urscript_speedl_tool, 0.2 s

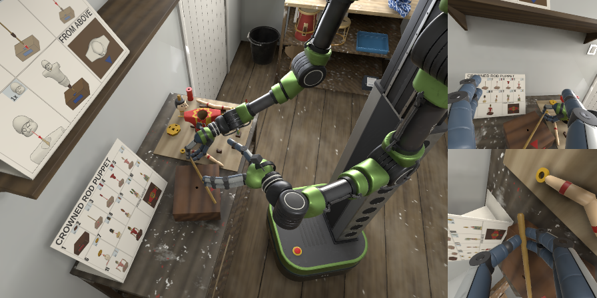R -176 1032 744, -59 75 -30, 67 66 34, 4, tips 0 -9 144, 12 11 147, -12 12 146. L -34 701 487, -90 9 43, 44 0 90, 126, tips 0 75 145, 12 -74 147, -12 -74 147. Base. Camera 1877, -3 80 60, 100 4 0

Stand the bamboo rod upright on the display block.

speedl(in_tool([0.000, -0.014, -0.016, 0.00, 0.00, 0.00]), a=5) # right
rq_move(255) # right
set_thumb([0.000, 0.000, 0.000]) # right
set_index([0.000, 0.000, 0.000]) # right
set_middle([0.000, 0.000, 0.000]) # right
speedl(in_tool([0.000, 0.000, 0.000, 0.00, 0.00, 0.00]), a=5) # left
rq_move(0) # left
set_thumb([0.000, 0.000, 0.000]) # left
set_index([0.000, 0.000, 0.000]) # left
set_middle([0.000, 0.000, 0.000]) # left
set_base([0.000, 0.000, 0.00])
